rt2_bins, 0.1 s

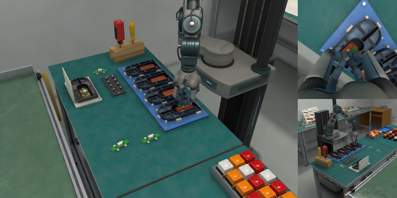R 323 123 864, 0 0 -100, -4 -100 0, 8, tips 0 -13 156, 15 0 157, 0 14 157, -17 0 157. Base. Camera 936 941 1675, -37 -69 -62, -88 47 -1

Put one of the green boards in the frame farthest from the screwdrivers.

0 128 128 127 128 128 128 255 128 128 128 128 128 128 128 128 128 128 128 128 128 128 128
